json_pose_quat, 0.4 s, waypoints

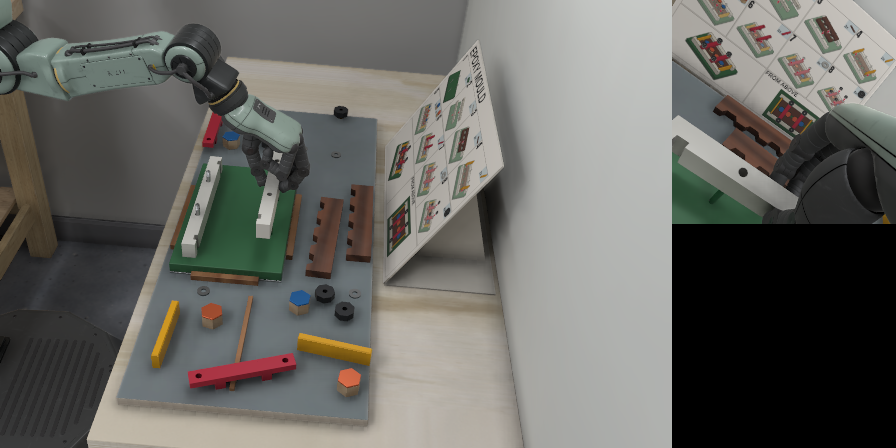R 622 -102 125, 0 0 -100, 100 -9 0, 18, tips 19 38 149, 30 74 150, 8 75 150, -14 52 67. Base. Camera 681 -1146 892, 4 77 -64, 100 0 7
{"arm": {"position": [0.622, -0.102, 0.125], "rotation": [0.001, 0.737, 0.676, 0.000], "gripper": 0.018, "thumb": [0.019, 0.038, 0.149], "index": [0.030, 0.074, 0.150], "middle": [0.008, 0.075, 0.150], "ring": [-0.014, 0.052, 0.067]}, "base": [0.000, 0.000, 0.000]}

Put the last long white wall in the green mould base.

{"arm": {"position": [0.623, -0.101, 0.113], "rotation": [-0.002, 0.734, 0.679, -0.008], "gripper": 0.003, "thumb": [0.020, 0.050, 0.146], "index": [0.029, 0.066, 0.148], "middle": [0.007, 0.071, 0.148]}}
